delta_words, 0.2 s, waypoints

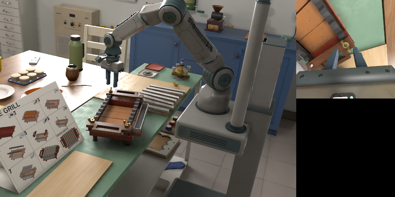R -133 641 1506, 0 100 0, -80 0 61, 36. Base. Camera 802, 3 43 90, 100 -7 0

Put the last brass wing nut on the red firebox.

R right 29 up 22 away 32 ccw 7 B500500500
